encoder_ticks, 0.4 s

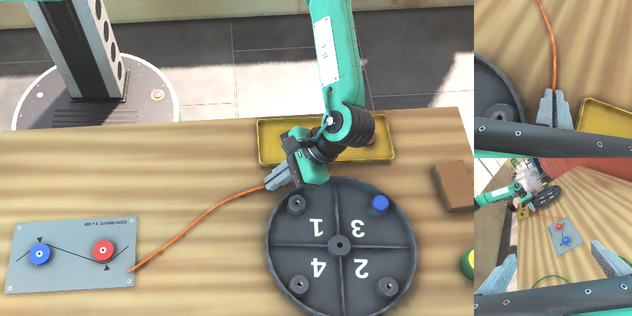R joints 58 30 -23 84 -74 88 -30, 666 -150 276, 1 92 -39, 96 -12 -27, 110. L joints 39 81 -50 78 -55 75 -91, 520 571 20, 15 -60 -78, -97 -24 0, 3. Torso joints 554. Camera 966 515 942, -48 -1 -88, -1 100 -1
2704,2385,1782,3003,1206,3048,1706,110,2489,2974,1480,2940,1422,2903,1013,3,554

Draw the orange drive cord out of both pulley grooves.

2703,2385,1782,3003,1206,3048,1706,110,2490,2967,1484,2887,1424,2945,964,0,554
